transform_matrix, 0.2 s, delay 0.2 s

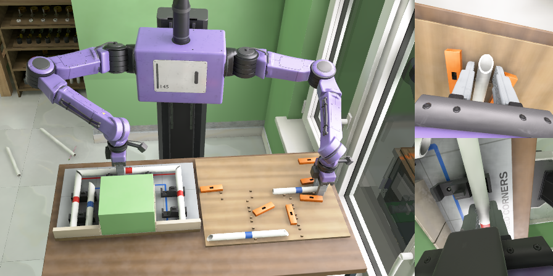R 408 -204 53, 0 0 -100, -99 -11 0, 21. L 442 525 24, -4 0 -100, 99 11 -4, 33. Base. Camera 1578 57 1349, -72 3 -69, 0 100 4
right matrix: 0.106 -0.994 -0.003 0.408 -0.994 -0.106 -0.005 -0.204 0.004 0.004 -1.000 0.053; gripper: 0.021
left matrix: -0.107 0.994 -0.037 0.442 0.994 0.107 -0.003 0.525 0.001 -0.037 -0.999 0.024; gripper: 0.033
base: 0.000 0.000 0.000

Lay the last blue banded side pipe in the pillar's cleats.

right matrix: 0.108 -0.994 -0.002 0.408 -0.994 -0.108 -0.004 -0.204 0.003 0.002 -1.000 0.043; gripper: 0.000
